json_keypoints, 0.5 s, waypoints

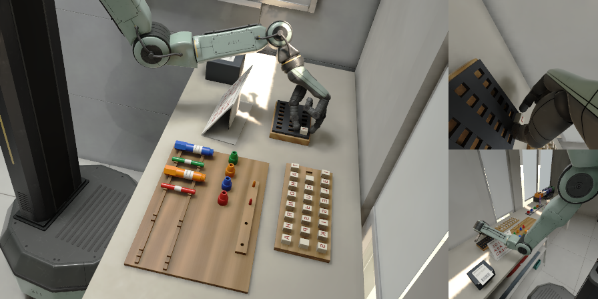R 710 147 49, 10 -49 -87, 99 14 4, 15, tips 19 33 148, 21 78 150, 8 54 76, -13 52 67. Base. Camera 767 -869 805, -20 72 -67, 93 36 11
{"arm": {"points": [698.0, 205.3, 152.6, 692.8, 144.3, 48.0, 727.2, 149.1, 49.3], "thumb": [19.0, 32.5, 148.0], "index": [21.2, 78.4, 150.1], "middle": [8.3, 54.4, 76.0], "ring": [-13.4, 51.9, 67.2]}, "base": [0.0, 0.0, 0.000]}

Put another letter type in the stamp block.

{"arm": {"points": [697.3, 204.6, 171.6, 693.1, 144.0, 66.9, 725.4, 148.4, 68.1], "thumb": [19.5, 34.4, 148.5], "index": [20.2, 78.4, 150.1], "middle": [8.3, 53.8, 83.3], "ring": [-13.4, 50.3, 75.5]}}
